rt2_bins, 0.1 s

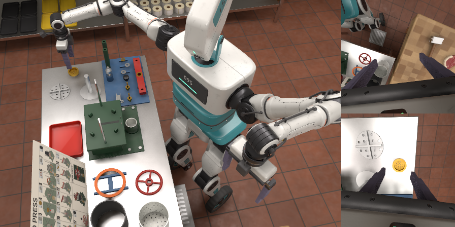R 340 -686 99, 0 1 -100, -61 -79 -1, 76. L 304 421 439, 0 0 -100, 0 100 0, 128. Base. Camera 756 598 1409, -38 -43 -82, -77 64 1

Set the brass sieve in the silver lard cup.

0 128 127 119 128 128 128 103 128 128 128 128 128 128 0 128 128 128
